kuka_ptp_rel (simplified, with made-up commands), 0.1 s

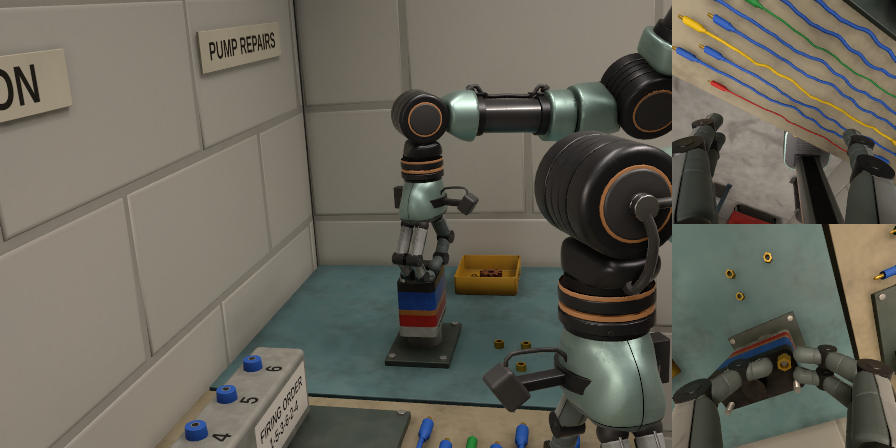R joints 14 22 81 22 -95 -48, 486 -389 130, 0 0 -100, 71 70 0, 19, tips 0 -20 129, 12 17 130, -12 16 130. L joints 24 0 77 0 -101 90, 545 237 162, 0 0 -100, 0 -100 0, 126, tips 0 75 145, 12 -74 147, -12 -74 147. Torso joints 897. Base. Camera 789 687 521, -15 -95 -26, -98 18 -8

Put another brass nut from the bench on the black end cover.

R: PTP_REL {A1 0.09, A2 0.41, A3 1.28, A4 0.46, A5 -1.29, A6 0.45}
R: GRIP(24.3)
